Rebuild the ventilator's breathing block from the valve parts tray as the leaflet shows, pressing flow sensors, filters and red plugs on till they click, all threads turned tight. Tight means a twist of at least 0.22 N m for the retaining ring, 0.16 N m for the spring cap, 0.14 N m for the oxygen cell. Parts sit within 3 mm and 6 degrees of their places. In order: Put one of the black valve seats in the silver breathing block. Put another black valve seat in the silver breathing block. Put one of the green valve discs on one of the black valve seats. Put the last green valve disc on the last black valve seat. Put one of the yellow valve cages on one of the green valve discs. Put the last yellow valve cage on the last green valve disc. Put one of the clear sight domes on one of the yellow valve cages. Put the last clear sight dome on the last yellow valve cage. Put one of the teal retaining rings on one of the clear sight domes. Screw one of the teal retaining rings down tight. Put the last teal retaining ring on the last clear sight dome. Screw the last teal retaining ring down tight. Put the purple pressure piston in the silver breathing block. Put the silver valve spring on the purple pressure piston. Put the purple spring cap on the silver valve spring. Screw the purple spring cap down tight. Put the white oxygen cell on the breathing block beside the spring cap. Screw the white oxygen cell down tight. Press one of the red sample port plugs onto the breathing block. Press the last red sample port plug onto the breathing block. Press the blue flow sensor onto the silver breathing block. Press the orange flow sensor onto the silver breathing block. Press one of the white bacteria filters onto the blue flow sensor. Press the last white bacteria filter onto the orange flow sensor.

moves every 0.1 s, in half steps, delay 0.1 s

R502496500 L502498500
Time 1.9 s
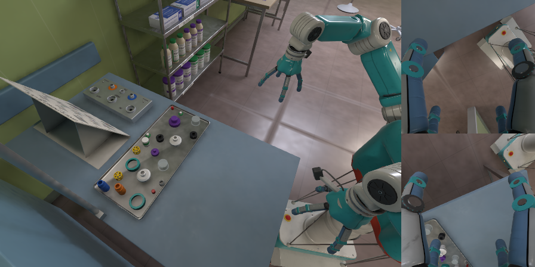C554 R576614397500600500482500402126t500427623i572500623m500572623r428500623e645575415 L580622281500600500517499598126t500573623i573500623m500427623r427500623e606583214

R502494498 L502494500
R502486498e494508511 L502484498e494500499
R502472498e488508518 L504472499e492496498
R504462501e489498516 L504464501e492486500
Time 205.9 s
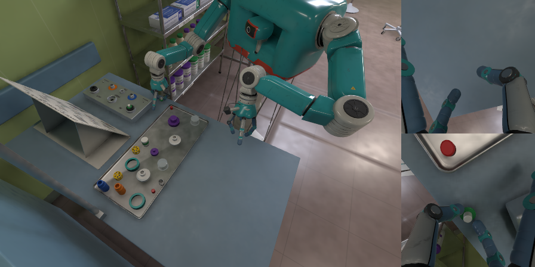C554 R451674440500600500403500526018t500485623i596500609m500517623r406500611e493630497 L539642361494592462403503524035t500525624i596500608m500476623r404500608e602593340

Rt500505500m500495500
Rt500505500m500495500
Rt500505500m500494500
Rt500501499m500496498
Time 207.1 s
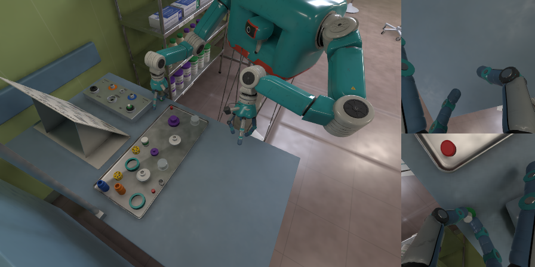C554 R451674440500600500403500526008t500490623i588500615m500511624r413500616e493630497 L539642361494592462403503524035t500525624i596500608m500476623r404500608e602593340

Rt500504498i500500499m500494497
R502496502i503500498r499500499
R502490502i504500497r498500499
R502480502
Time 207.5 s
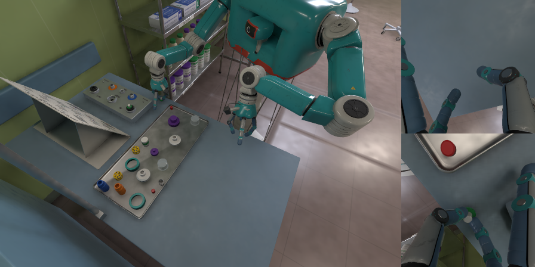C554 R451673440500600500403500526008t500490623i586500617m500512623r412500615e493630498 L539642361494592462403503524035t500525624i596500608m500476623r404500608e602593340

R502470500
R500454500
R500436500
R502424500
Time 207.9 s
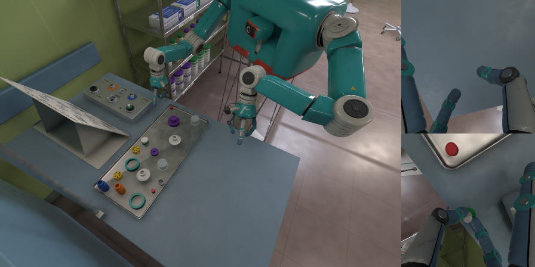C554 R451666440500600500404500526008t500490623i588500615m500512623r410500614e492628497 L539642361494592462403503524035t500525624i596500608m500476623r404500608e602593340

R502418500e462468506
R502420500e437450526
R501434504e439446530
R503454505500500498500e459460520
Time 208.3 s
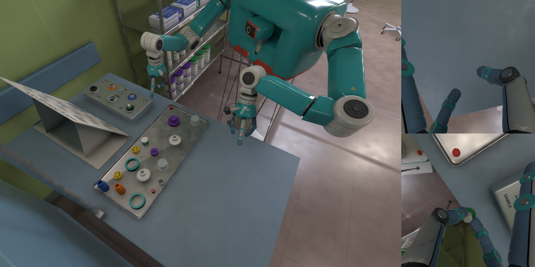C554 R451650439499600500404499526008t500490623i588500615m500512623r410500614e481619500 L539642361494592462403503524035t500525624i596500608m500476623r404500608e602593340

R504476501e482480509
hold
hold
hold
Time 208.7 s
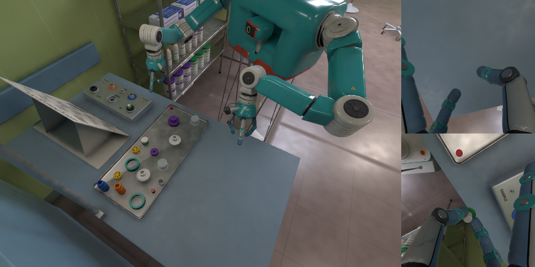C554 R451645440500600500404500526008t500490623i588500615m500512623r410500614e479617501 L539642361494592462403503524035t500525624i596500608m500476623r404500608e602593340

B503500504
B512500517
B524501536
L499500496 B534502552
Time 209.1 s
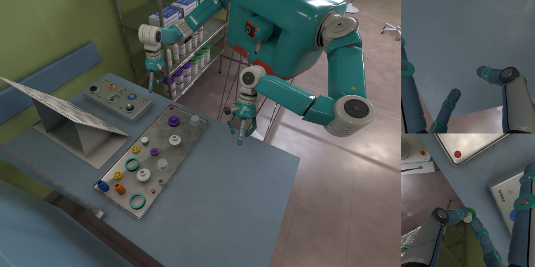C554 R450645435500600500403500524008t500490623i588500615m500512623r410500614e473617493 L540642359494592461402503521035t500525624i596500608m500476623r404500608e604593337

R497500493 B541503562
R500498498500498500500 L502498498 B545504564
B545507554
B539508540
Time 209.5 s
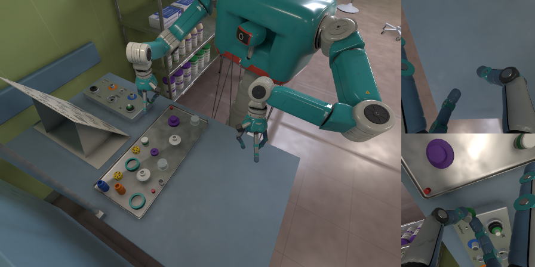C554 R446645396500600500400500502008t500490623i588500615m500512623r410500614e457617458 L550642341503592461400503501035t500525624i596500608m500476623r404500608e618593334

B530509521
L501496506 B518511501
R502494511 L500494508 B506512489
B500512498
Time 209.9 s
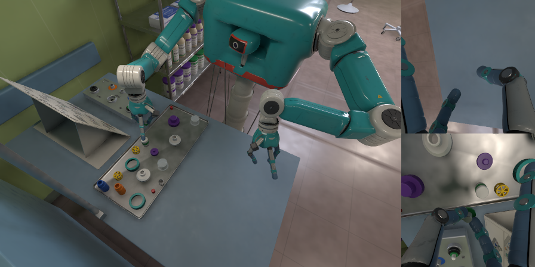C554 R445646376500600500400500492008t500490623i588500615m500512623r410500614e451617445 L554643331507592462400503491035t500525624i596500608m500476623r404500608e619593331

B499511529
R505496495 L505498497 B498511550
L505500495 B498513561
B498514564
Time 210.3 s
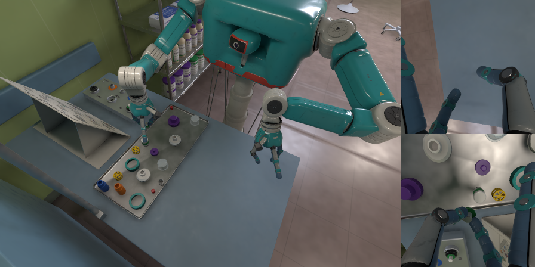C554 R451646368500600500401500485008t500490623i588500615m500512623r410500614e452617432 L563642331510592462402503483035t500525624i596500608m500476623r404500608e632593339

R502498500 B499517554
R500498500 B499519540
R500498500 B499521523
hold
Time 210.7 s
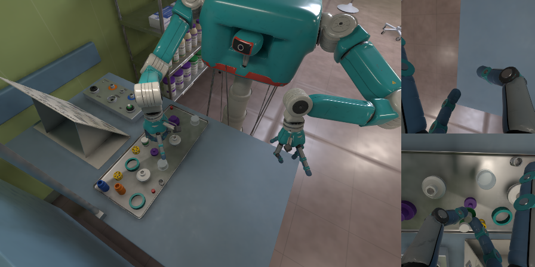C554 R463646353500600500404500471008t500490623i588500615m500512623r410500614e454617420 L579643333515592464405503469035t500525624i596500608m500476623r404500608e644593349

hold
R501496504 L501496504
Rt500505498i502500498m500495498
L498498500
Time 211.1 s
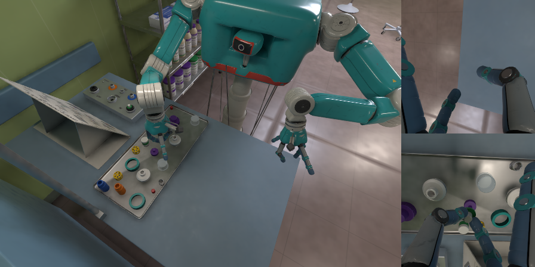C554 R464646354500600500405500470008t500490623i588500615m500512624r410500614e454617420 L580642334515592464405503468035t500525624i596500608m500476623r404500608e645593349

hold
hold
hold
hold
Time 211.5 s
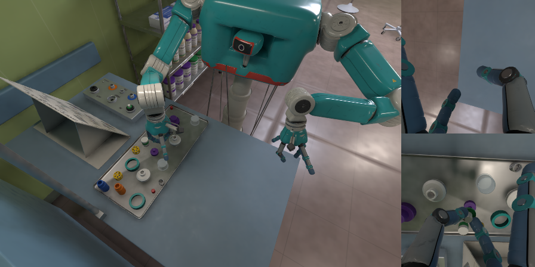C554 R464646353500600500405500470008t500491624i586500616m500512624r410500614e454617420 L580642335515592464405503468035t500525624i596500608m500476623r404500608e645593350

hold
R479496522500492500500e469498520 B500500500
R456496544500486500500e437492540
R438498561500480500500e417482558
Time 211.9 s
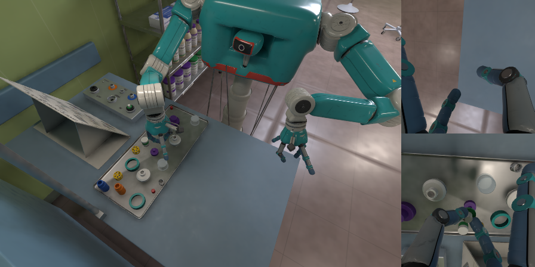C554 R462646356500600500406500465008t500491624i586500616m500512624r410500614e448616424 L582643335516592465406503467035t500525624i596500608m500476623r404500608e646593351

R420500569500478500500e405472574 L496496501
R416500572500476500500e405462585 L495500497
R419500577500474500500e410450588 L498498502500502500500
R423498576500474500500e430452584
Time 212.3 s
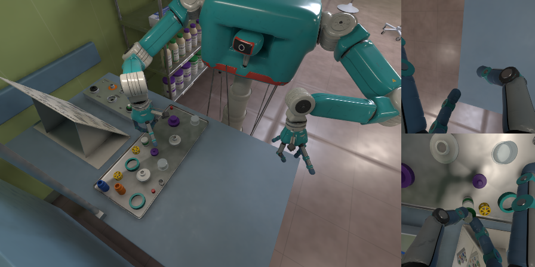C554 R445646370500600500413500450008t500491624i586500616m500512624r410500614e428608442 L580643334515592464405503468035t500525624i596500608m500476623r404500608e645593350

R422498574500474500500e449466581 L504496503
R423498568500474500500 L504498501500498500500
R420500569502474500500
R420498569502474500500
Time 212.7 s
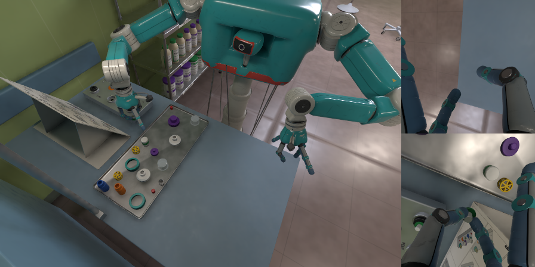C554 R428646386500600500424500434008t500491624i586500616m500512624r410500614e419602459 L580642334515592464405503468035t500525624i596500608m500476623r404500608e645593350

R420498571500474500500
R420498571500474500500 L504496503
R420498569500474500500
R422498570500474500500
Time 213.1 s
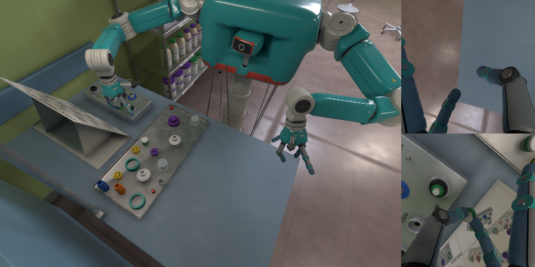C554 R410646401500600500439500421008t500491624i586500616m500512624r410500614e415596475 L580642335515592464405503468035t500525624i596500608m500476623r404500608e645593350

R420498571500474502500
R420498571500474502500
R420500571500474502500
R420500571500474500500 L500498500
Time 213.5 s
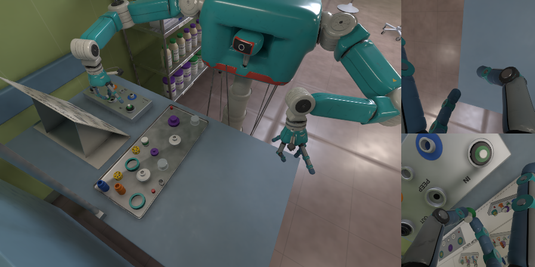C554 R393646417500600500455500411008t500491624i586500616m500512624r410500614e414589487 L580642335515592464405503468035t500525624i596500608m500476623r404500608e645593350

R420498571500476500500
R420498573500476502500
R420502571500474502500
R422510570500474502500
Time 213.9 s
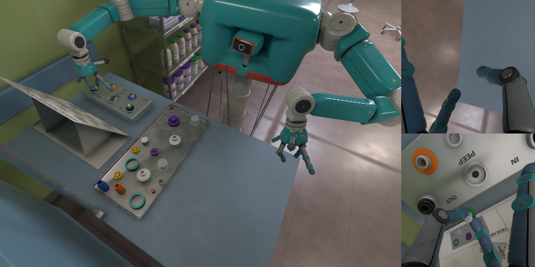C554 R375647432500600500473500404008t500491624i586500616m500512624r410500614e415585493 L580642334515592464405503468035t500525624i596500608m500476623r404500608e645593350

R430518563502476502500
R453530541502482500500
R478540520
R494528507
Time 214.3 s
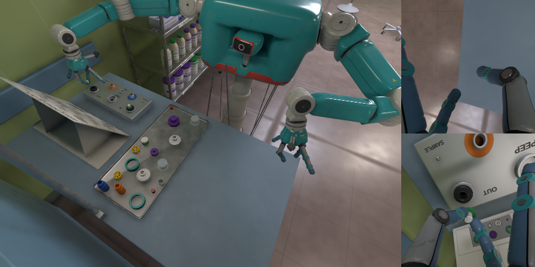C554 R363652443501600500487500401008t500491624i586500616m500512624r410500614e415588492 L580642335515592464405503468035t500525624i596500608m500476623r404500608e645593350

R499508504500498502500
hold
hold
R505502503
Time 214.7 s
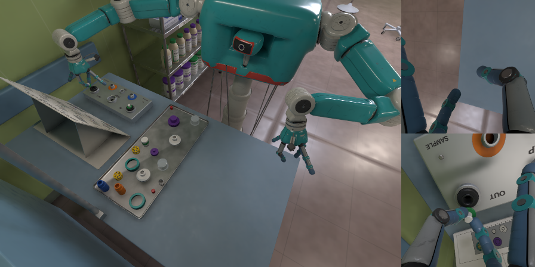C554 R362655444500600500488500401008t500491624i586500616m500512624r410500614e415589492 L580642335515592464405503468035t500525624i596500608m500476623r404500608e645593350

R511506508
R512506511
R511504508
hold
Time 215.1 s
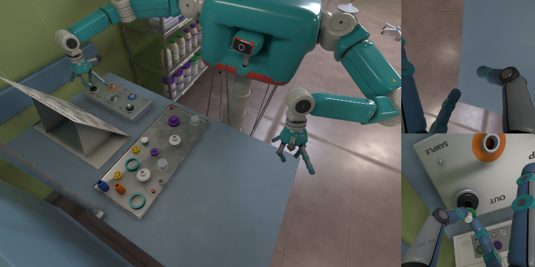C554 R364656445500600500488500401008t500491624i586500616m500512624r410500614e415589495 L580642335515592464405503468035t500525624i596500608m500476623r404500608e645593350

hold
hold
R502498502
hold
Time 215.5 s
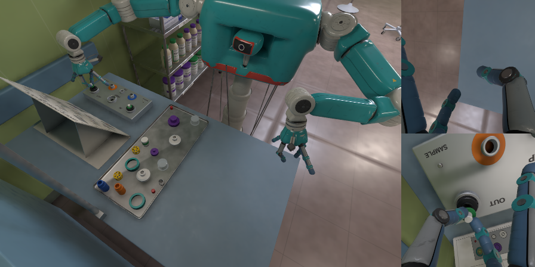C554 R365656446500600500488500401008t500491624i586500616m500512624r410500614e415589495 L580642334515592464405503468035t500525624i596500608m500476623r404500608e645593350

hold
R500500502
R499504504
R500508502
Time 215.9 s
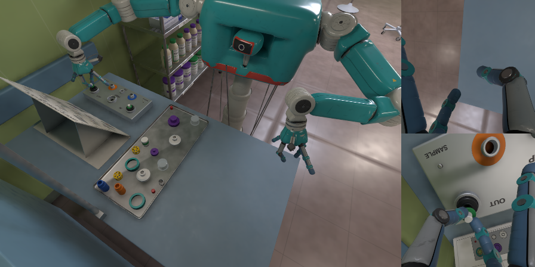C554 R365657446500600500488500401008t500491624i586500616m500512624r410500614e416589495 L580642334515592464405503468035t500525624i596500608m500476623r404500608e645593350

R500508502
R500506500
R502506500
R502506500
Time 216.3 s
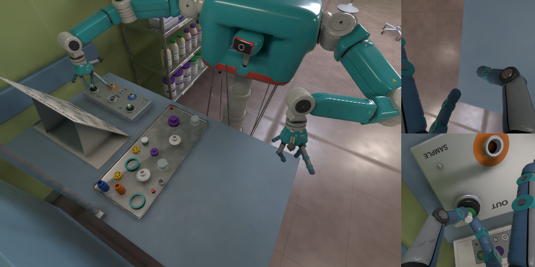C554 R365659446500600500488500401008t500491624i587500616m500512624r410500614e416590495 L580642334515592464405503468035t500525624i596500608m500476623r404500608e645593350

R500504502
R500502502
hold
R500498502
